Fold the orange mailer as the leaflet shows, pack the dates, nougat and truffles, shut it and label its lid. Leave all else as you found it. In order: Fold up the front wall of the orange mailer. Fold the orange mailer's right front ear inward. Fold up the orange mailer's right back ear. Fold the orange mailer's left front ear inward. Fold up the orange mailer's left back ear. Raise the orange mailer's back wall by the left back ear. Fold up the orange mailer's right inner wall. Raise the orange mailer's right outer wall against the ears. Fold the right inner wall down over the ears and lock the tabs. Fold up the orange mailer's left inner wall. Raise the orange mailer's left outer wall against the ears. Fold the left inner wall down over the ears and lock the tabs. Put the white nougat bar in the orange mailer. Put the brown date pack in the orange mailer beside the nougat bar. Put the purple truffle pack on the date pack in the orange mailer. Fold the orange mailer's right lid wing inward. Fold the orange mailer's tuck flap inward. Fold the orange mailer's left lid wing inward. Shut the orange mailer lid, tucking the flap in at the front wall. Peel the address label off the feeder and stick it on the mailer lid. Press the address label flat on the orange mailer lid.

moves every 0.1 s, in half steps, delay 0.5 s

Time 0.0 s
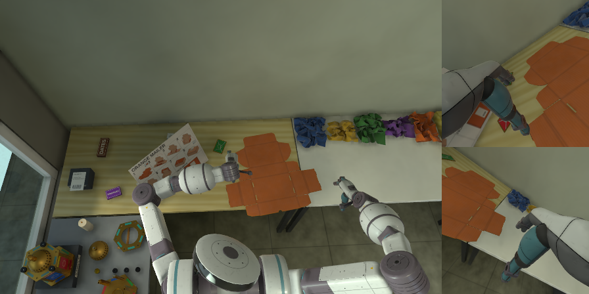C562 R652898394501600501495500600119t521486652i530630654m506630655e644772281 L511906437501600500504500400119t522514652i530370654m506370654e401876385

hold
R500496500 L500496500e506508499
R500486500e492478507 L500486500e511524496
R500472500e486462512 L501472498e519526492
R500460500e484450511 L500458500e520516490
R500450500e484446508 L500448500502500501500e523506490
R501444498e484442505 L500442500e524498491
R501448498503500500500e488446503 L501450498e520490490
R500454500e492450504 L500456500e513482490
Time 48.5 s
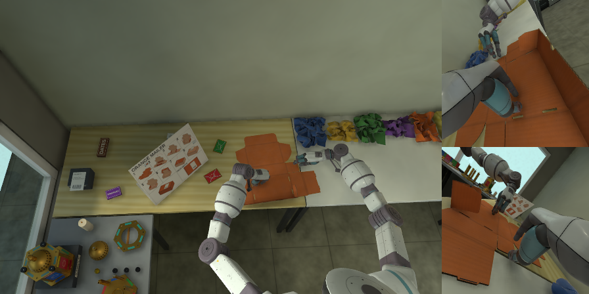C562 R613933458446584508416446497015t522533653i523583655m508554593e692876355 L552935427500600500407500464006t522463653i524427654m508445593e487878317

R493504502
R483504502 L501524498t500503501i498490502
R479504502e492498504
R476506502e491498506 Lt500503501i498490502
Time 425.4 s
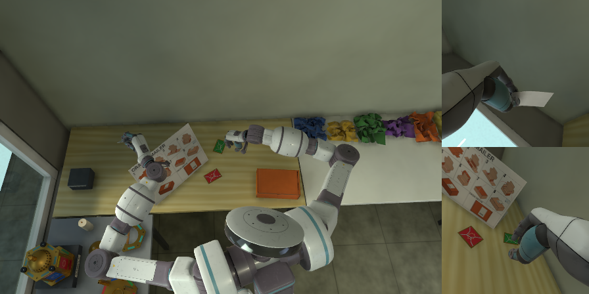C562 R514890465500600499422500563024t522536653i530581655m506580655e647844420 L382836443423547542508574433000t520450652i528436655m506434653e374847300

B481472500
B479470500
B478468501
B477466501
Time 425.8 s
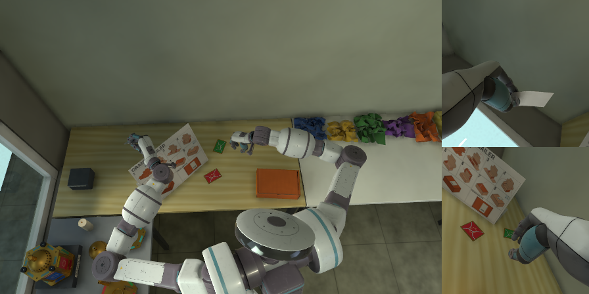C562 R523890462500600499422500563024t522536653i530581655m506580655e656844417 L390836441422547542508574433000t520450652i528436655m506434653e384847297

B475464501
B474463501
B473462501
B473461501
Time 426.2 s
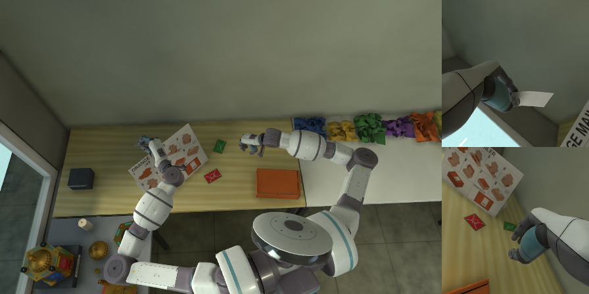C562 R537890459500600499422500563024t522536653i530581655m506580655e671844414 L404836437422547542508574433000t520450652i528436655m506434653e399847293

B472460501
B472459501
B471458500
B471458500
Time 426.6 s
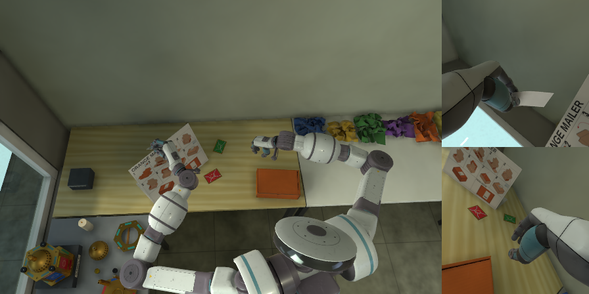C562 R554890454500600499422500562024t522536653i530581655m506580655e689844410 L422836432422547542508574433000t520450652i528436655m506434653e417847288

B471459501
B472459501
B472459501
B472460501
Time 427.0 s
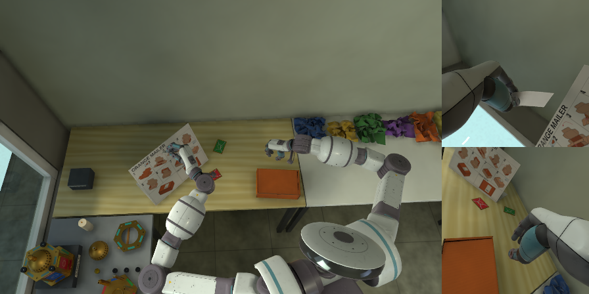C562 R574890449500600499422500562024t522536653i530581655m506580655e708844405 L441836427422547542509574433000t520450652i528436655m506434653e437847283

B473461501
B474462501
B474463501
B475465501
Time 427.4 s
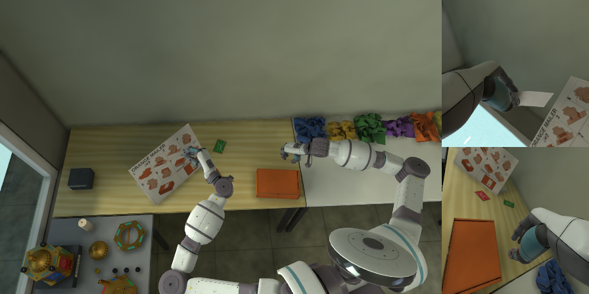C562 R594890444500600499422500562024t522536653i530581655m506580655e729844401 L462836422422547542509574433000t520450652i528436655m506434653e457847278

B477467500
B479469500
B480471501
B481473501
